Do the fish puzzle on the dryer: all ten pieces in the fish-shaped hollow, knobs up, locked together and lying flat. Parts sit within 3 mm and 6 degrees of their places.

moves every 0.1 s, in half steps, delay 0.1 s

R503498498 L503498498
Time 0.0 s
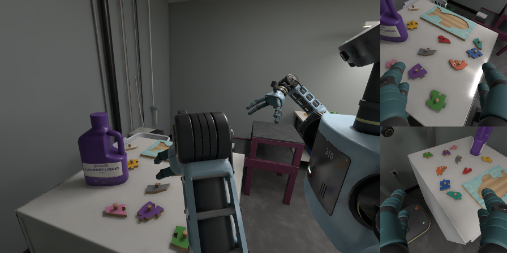C519 R583550445434558452438495579112t519434631i519566631m481566631r481434631e668568441 L499558349490564576597490521112t519566631i519434631m481434631r481566631e523583263

B499499503
B498495511
B496489523
R503500500 L503500500 B495483535
B493478546
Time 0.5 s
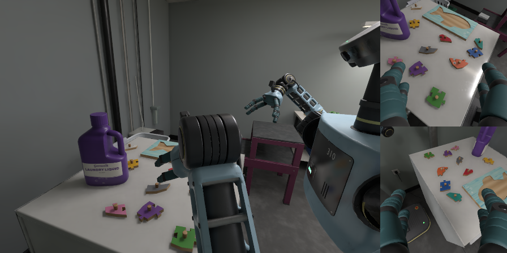C519 R580549445436558449435495576112t519434631i519566631m481566631r481434631e667568444 L500558345487564576596490525112t519566631i519434631m481434631r481566631e526583262

B492473556
B490469565
B490466571
B489463576
L502498499 B489461580
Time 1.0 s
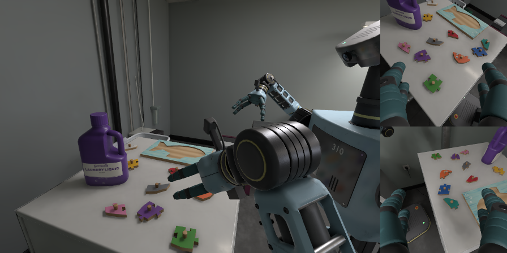C519 R567549449449558436420495560112t519434631i519566631m481566631r481434631e652568466 L511558334470564571588490546112t519566631i519434631m481434631r481566631e552583259

B489460582
B489461582
B489462580
B489463577
B490466572
